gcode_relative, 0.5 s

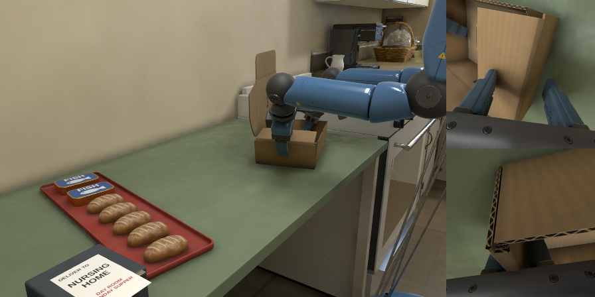R 482 -278 803, 41 2 -91, -7 100 -1, 22. L 466 8 861, 12 -63 -77, -6 77 -63, 66. Base. Camera 180 1041 1172, 40 -87 -30, -91 -42 -2

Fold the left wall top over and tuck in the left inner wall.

T2 G91 G1 X-1.0 Y-29.2 Z0.9 A14.1 B-11.6 C6.1 S63.0
